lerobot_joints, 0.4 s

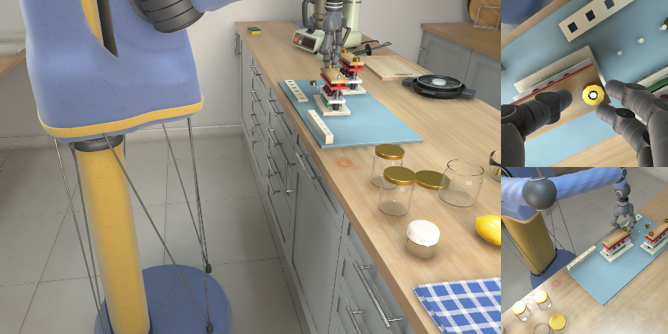R joints 113 15 -113 102 -69 17 137, 731 42 1094, 2 1 -100, 77 63 2, 33, tips 0 -26 177, 15 33 181, -15 25 178. Torso joints 777. Base. Camera -205 -1273 1518, 37 79 -48, 91 -42 0
{"j1.pos": 112.8, "j2.pos": 14.8, "j3.pos": -113.0, "j4.pos": 102.3, "j5.pos": -68.6, "j6.pos": 16.6, "j7.pos": 137.3, "grip.pos": 21, "thumb_x.pos": 0.0, "thumb_y.pos": -25.9, "thumb_z.pos": 176.6, "index_x.pos": 15.2, "index_y.pos": 33.4, "index_z.pos": 181.2, "middle_x.pos": -15.2, "middle_y.pos": 25.0, "middle_z.pos": 178.0, "t1.pos": 777.4, "forward.pos": 0.0, "left.pos": 0.0, "turn_left.pos": 0.0}

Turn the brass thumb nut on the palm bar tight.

{"j1.pos": 115.7, "j2.pos": 13.1, "j3.pos": -117.7, "j4.pos": 102.7, "j5.pos": -64.1, "j6.pos": 18.7, "j7.pos": 93.8, "grip.pos": 19, "thumb_x.pos": 0.0, "thumb_y.pos": -26.4, "thumb_z.pos": 176.6, "index_x.pos": 15.2, "index_y.pos": 25.2, "index_z.pos": 178.4, "middle_x.pos": -15.2, "middle_y.pos": 25.2, "middle_z.pos": 177.9, "t1.pos": 777.1, "forward.pos": -0.1, "left.pos": 0.1, "turn_left.pos": 0.0}
